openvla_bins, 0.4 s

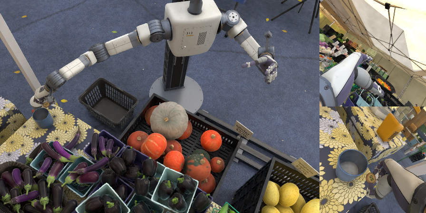R -619 -14 1408, -4 55 84, -100 -1 -5, 19, tips 17 23 107, 17 69 108, 6 45 65, -10 42 57, -22 41 52. L 389 -149 1045, -85 36 -39, -52 -40 75, 96, tips 15 12 123, 21 -106 124, 4 -106 125, -13 -107 122, -28 -104 102. Base. Camera 2006, 5 -54 -84

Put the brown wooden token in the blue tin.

127 138 89 127 124 129 41 128 128 128 128 128 128 128 128 129 128 128 129 128 127 129 128 128 128 128 128 128 255 128 128 128 128 128 128 128 128 128 128 128 128 128 128 128 128 128 128
